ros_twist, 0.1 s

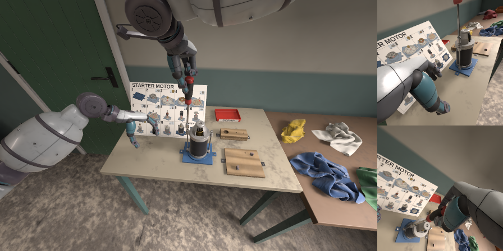R 648 52 383, -3 -19 -98, 95 -32 3, 11, tips 23 37 152, 25 82 155, 9 55 79. L 617 245 126, -18 -25 -95, -81 58 0, 84, tips 22 -6 153, 33 -110 155, 9 -110 154. Base. Camera 205 9 611, 73 7 -68, 9 -100 0

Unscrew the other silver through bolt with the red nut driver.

right_twist: {linear: {x: -0.005, y: 0.007, z: -0.008}, angular: {x: 0.01, y: -0.02, z: -2.20}}
right_gripper: {position: 0.000}
right_thumb: {thumb_x: 0.000, thumb_y: 0.000, thumb_z: 0.000}
right_index: {index_x: 0.000, index_y: 0.000, index_z: 0.000}
right_middle: {middle_x: 0.000, middle_y: 0.000, middle_z: 0.000}
left_twist: {linear: {x: 0.000, y: 0.000, z: 0.000}, angular: {x: 0.00, y: 0.00, z: 0.00}}
left_gripper: {position: 0.085}
left_thumb: {thumb_x: 0.000, thumb_y: 0.000, thumb_z: 0.000}
left_index: {index_x: 0.000, index_y: 0.000, index_z: 0.000}
left_middle: {middle_x: 0.000, middle_y: 0.000, middle_z: 0.000}
cmd_vel: {linear: {x: 0.000, y: 0.000}, angular: {z: 0.00}}
